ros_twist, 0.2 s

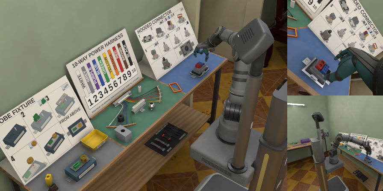R 438 -306 97, 1 -1 -100, 100 1 1, 36, tips 13 6 104, 13 73 106, 5 37 60. Base. Camera -499 1312 1372, 49 -59 -64, -78 -63 -2

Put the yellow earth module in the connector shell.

twist: {linear: {x: 0.000, y: 0.000, z: 0.000}, angular: {x: 0.00, y: 0.00, z: 0.00}}
gripper: {position: 0.037}
thumb: {thumb_x: 0.000, thumb_y: 0.000, thumb_z: 0.000}
index: {index_x: 0.000, index_y: 0.000, index_z: 0.000}
middle: {middle_x: 0.000, middle_y: -0.001, middle_z: 0.007}
cmd_vel: {linear: {x: 0.000, y: 0.000}, angular: {z: 0.00}}
